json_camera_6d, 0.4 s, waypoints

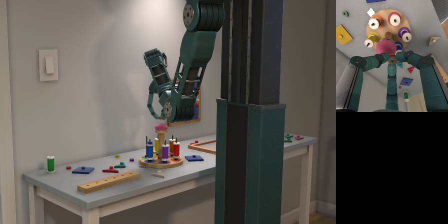R -28 15 1819, -1 99 15, -42 13 -90, 15, tips 0 -15 152, 15 9 152, -13 8 152. Base. Camera 481, 1 -99 -15
{"arm": {"position": [-0.028, 0.015, 1.819], "rotation": [0.909, 0.072, -0.411, -0.417, 0.131, -0.900], "gripper": 0.015, "thumb": [0.000, -0.015, 0.152], "index": [0.015, 0.009, 0.152], "middle": [-0.013, 0.008, 0.152]}, "base": [0.000, 0.000, 0.000]}

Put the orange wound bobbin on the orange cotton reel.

{"arm": {"position": [0.016, 0.037, 1.879], "rotation": [0.810, 0.098, -0.578, -0.586, 0.124, -0.801], "gripper": 0.000, "thumb": [0.000, -0.007, 0.148], "index": [0.006, 0.003, 0.147], "middle": [-0.001, 0.001, 0.145]}, "base": [0.000, 0.000, 0.001]}
